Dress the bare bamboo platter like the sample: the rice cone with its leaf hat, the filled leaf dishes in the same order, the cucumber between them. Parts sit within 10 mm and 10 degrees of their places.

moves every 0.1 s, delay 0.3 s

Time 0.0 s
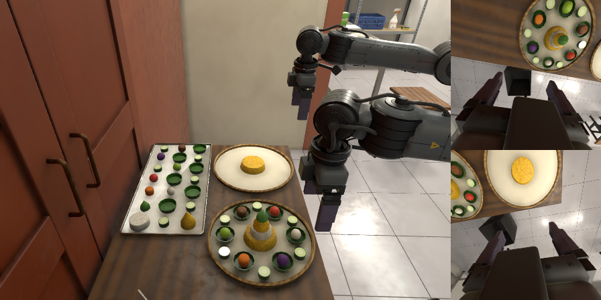C534 R559605464500600500501500600094e646558439 L547611361500600500501500600094e630555324

hold
B500500498
B501499492
B503499484
B505498477
B506497470
B507497462
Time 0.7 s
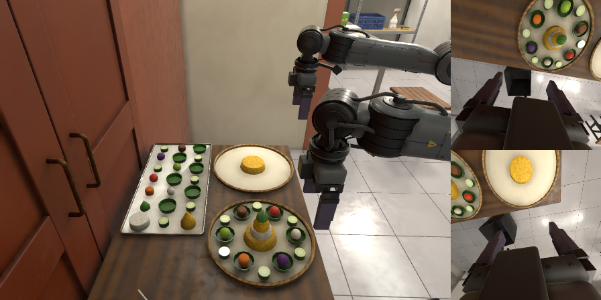C534 R560605466500600500503500600094e646558439 L547611363500600500503500600094e629555324

B508497455
B509496449
B510495443
B512494438
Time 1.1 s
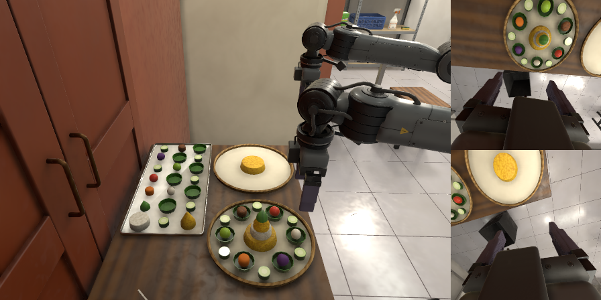C534 R567605477500600500513500599094e650558441 L544611376500600500513500599094e622555329

B513494433
B513494429
B513493426
B514493423
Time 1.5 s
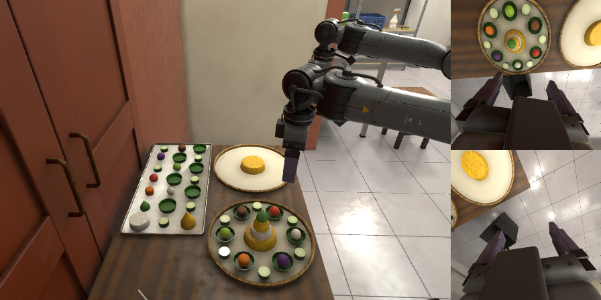C534 R585605498500600500534500594094e659558446 L541611404500600500534500594094e607555342

B514493421
B514493419
B515492419
B515492419
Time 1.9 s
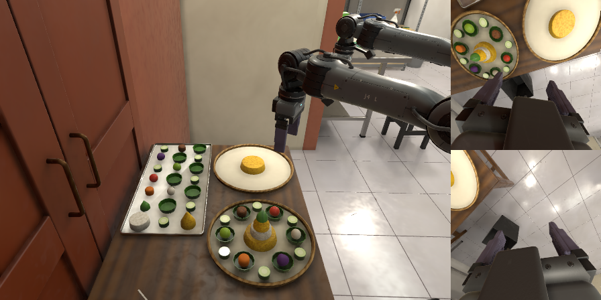C534 R607605514500600500552500585094e667558448 L544611431500600500552500585094e598555355

B514493420
B514493422
B514493424
B513494427
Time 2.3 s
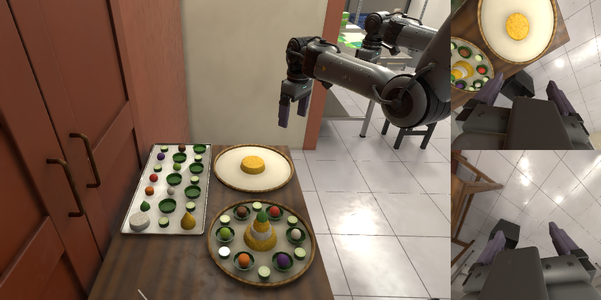C534 R641605528500600500574500567094e681558448 L557611467500600500574500567094e587555381

B512494431
B512494436
B511495440
B510496446
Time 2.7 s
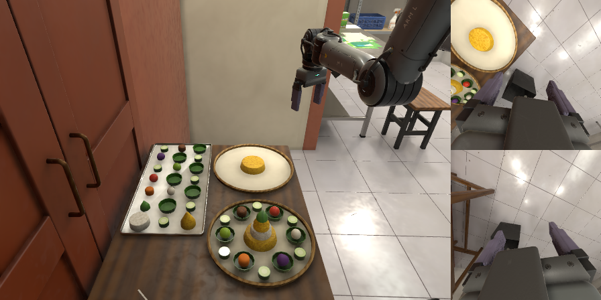C534 R667605532500600500586500551094e689558445 L573611489500600500586500551094e584555396

B509496452
B508496459
B506497465
B505498472
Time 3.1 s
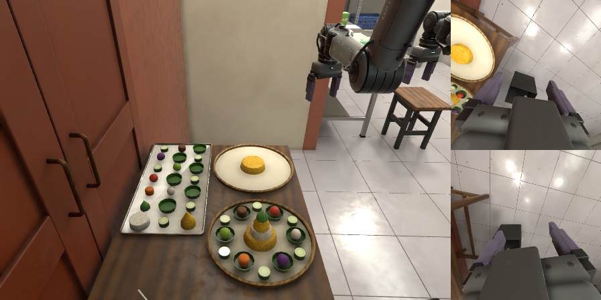C534 R690605531500600500594500535094e697558442 L590611505500600500594500535094e585555413

B503499480
B502499488
hold
hold
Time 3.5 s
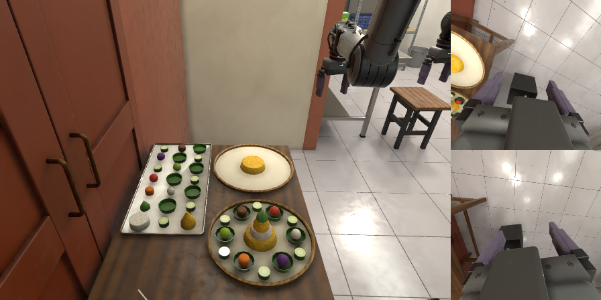C534 R704605529500600500597500525094e702558439 L601611513500600500597500525094e587555424

hold
hold
hold
hold
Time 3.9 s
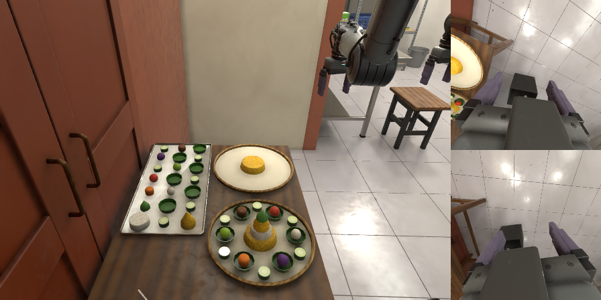C534 R705605529500600500597500524094e702558438 L602611514500600500597500524094e587555425

L496501500500499500500
L488504499499497500500
L475507497499494501500
L462510495499491502500
L449513492498487502500
L437515488498484502500
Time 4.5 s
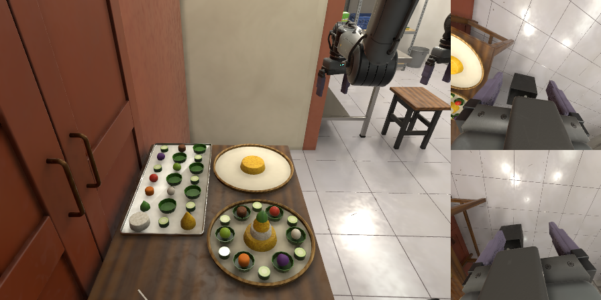C534 R705605529500600500597500524094e702558438 L598612514500600499596500527094e585555424

L426516483498482503500
L416515477498480504500
L408513471499478505500
L402509463499476506500
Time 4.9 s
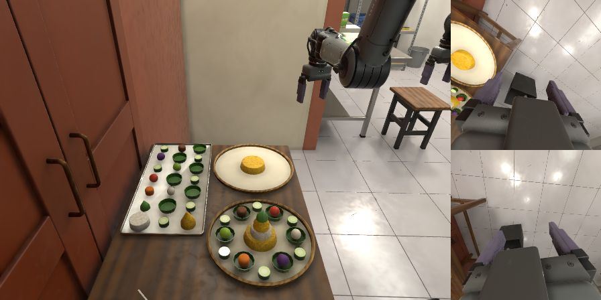C534 R705605529500600500597500524094e702558438 L578617510498600497590504544094e581556422

L398505454499474507500
L399502445500472507500e471497481
L402499436500469507500e472496478
L407494429500468508500e475496478
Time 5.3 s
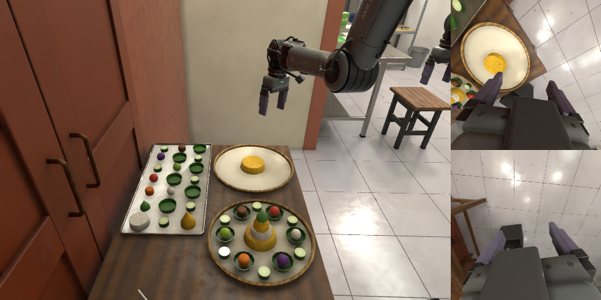C534 R705605529500600500597500524094e702558438 L538623497493599492570510571094e571556416

L414489426501468508500e477495477
L419484423502469509500
L426479422502471510500
L436477425502473509500
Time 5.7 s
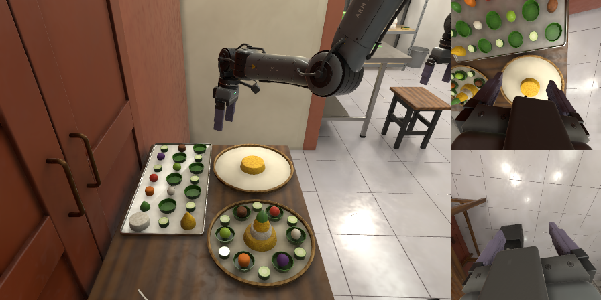C534 R705605529500600500597500524094e702558438 L494622470487598488529516594094e559555407

L444476428503475509500
L453475435503477509500e484491481
L462476442502480508500e485491482
L469478450502483507500e488493486
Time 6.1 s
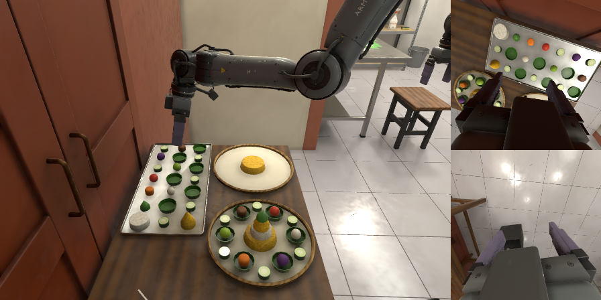C534 R705605529500600500597500524094e702558438 L458612431480597484478512597094e548551397

L476481459502486506500e492494489
L483485469502490505500e494495491
L489489479501494503500
L495495489500497502500
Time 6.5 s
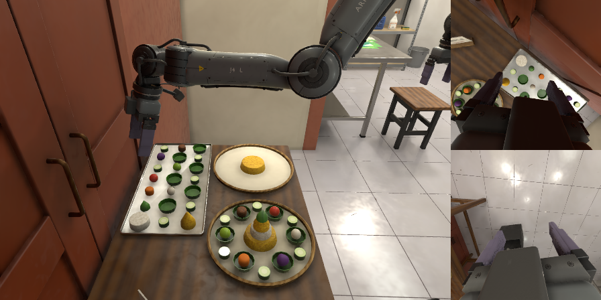C534 R705605529500600500597500524094e702558438 L443603409475595481452505588094e543548392

L499499497500499501500
hold
hold
hold
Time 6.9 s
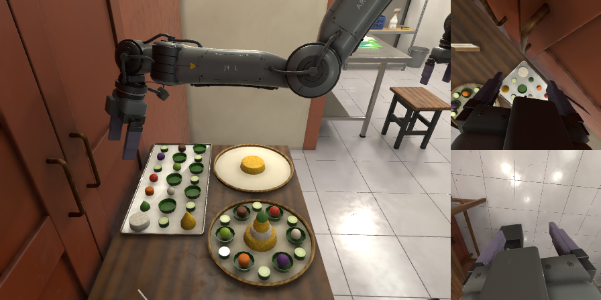C534 R705605529500600500597500524094e702558438 L438598399472594480443500582094e542546389

R500502500 L500502500
R500506500e500506500 L500506500e499506500
R500511500e500513500 L500511500e499513500
R500516500e500518500 L500516500e500518500
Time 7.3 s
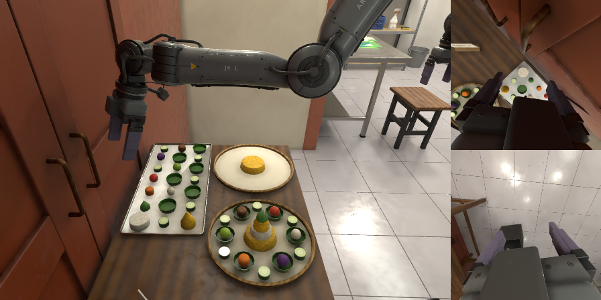C534 R705606529500600500597500524094e702558438 L438598399472594480442500582094e542547389

R500521500e500520500 L500520500e500519501
R500525500e500520500 L500525500e500520501
R500524500e500520500 L500525500e500520500
R500521500e500520500 L500521500e500520500
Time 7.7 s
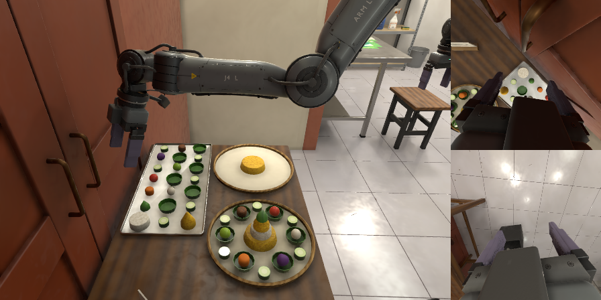C534 R705611529500600500597500524094e702563438 L438604399472594480442500582094e542551389

R500520500e500520500 L500519500e500520500
R500520500e500520500 L500520500e500520500
R500519500e500520500 L500520500e500520500
R500519500e500520500 L500519500e500520500
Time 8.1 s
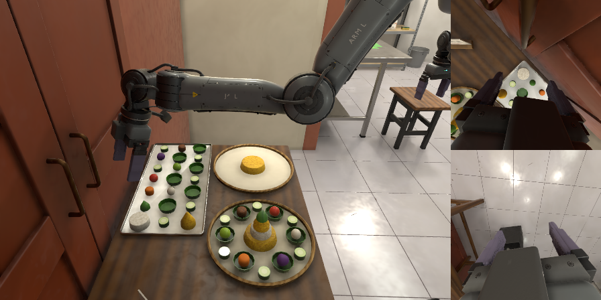C534 R705622529500600500597500524094e702572438 L438614399472594480443500582094e542560389

R500520500e500520500 L500520500e500520500
R500519500e500520500 L500520500e500520500
R500519500e500520500 L500520500e500520500
R500520500e500520500 L500520500e500520500
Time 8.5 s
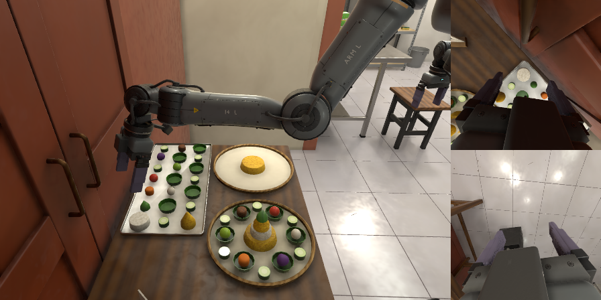C534 R705632529500600500597500524094e702583438 L438625399472594480442500582094e542572389

R500520500e500520500 L500519500e500520500
R500520500e500520500 L500519500e500520500
R500520500e500520500 L500520500e500520500
R500519500e500520500 L500520500e500520500
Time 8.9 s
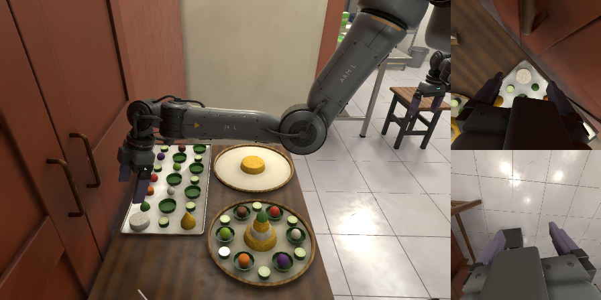C534 R705640529500600500597500524094e702590438 L438633399472594480442500582094e542578389

R500519500e500520500 L500519500e500520500
R500520500e500520500 L500519500e500520500
R500518500e500520500 L500518500e500520500
R500513500e500520500 L500514500e500520500
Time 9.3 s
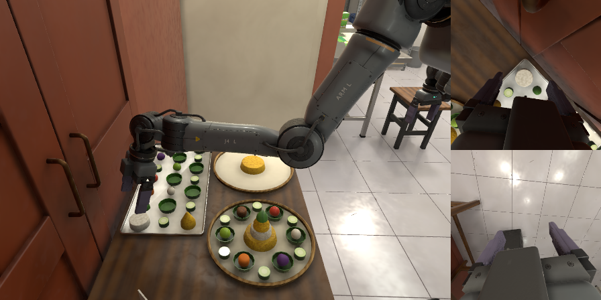C534 R705648529500600500597500524094e702599438 L438641399472594480442500582094e542587389

R500507500e500513500 L500508500e500512500
hold
hold
hold
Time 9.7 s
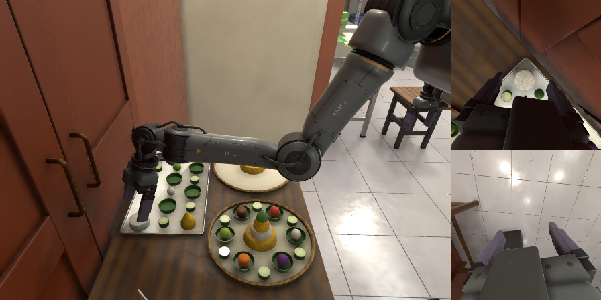C534 R705655529500600500597500524094e702608438 L438648399472594480442500582094e542596389

hold
R500501500 L500506499500500500474
L500512499
L500514500
L500515500
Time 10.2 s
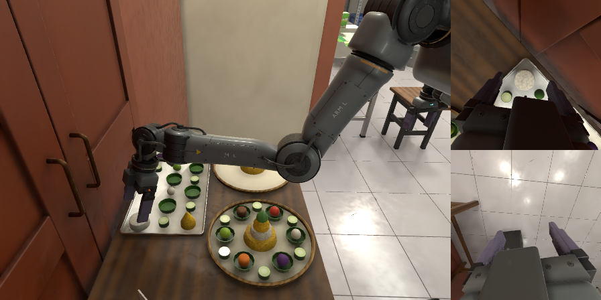C534 R705655529500600500597500524094e702608438 L438649399472594480442500582094e542597389

L500516500500499500500
L500516500
L500512500
L500508500
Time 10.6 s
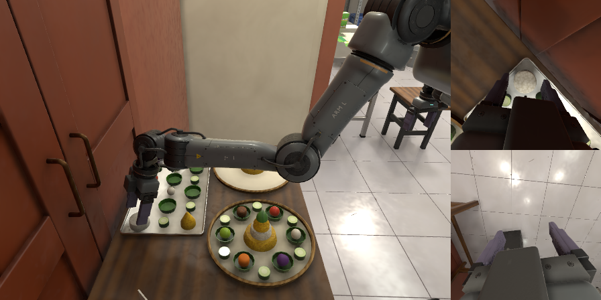C534 R705656529500600500597500524094e702608438 L438654399472594480442500582068e541597389

hold
L500501500
L500500500500500500484
hold
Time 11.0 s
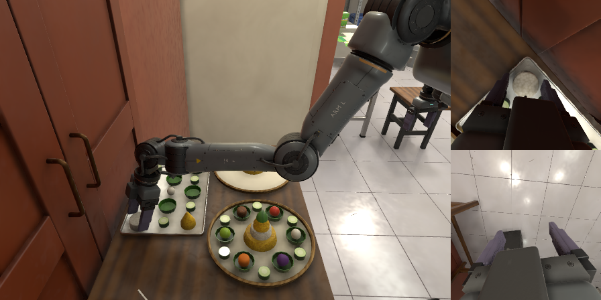C534 R705656529500600500597500524094e702608438 L438660398472594480442500581068e541597390

hold
hold
L500499500
L501492500
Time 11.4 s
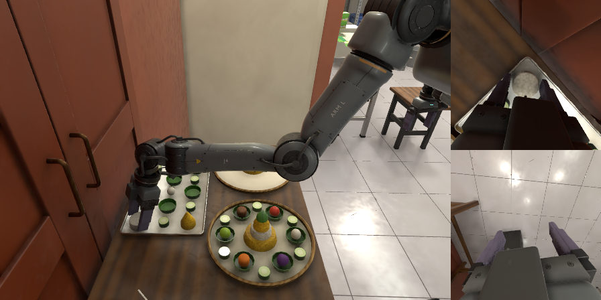C534 R705656529500600500597500524094e702608438 L438660399472594480442500581056e541597390

L502484502
L510477509
L522475517
L533484525
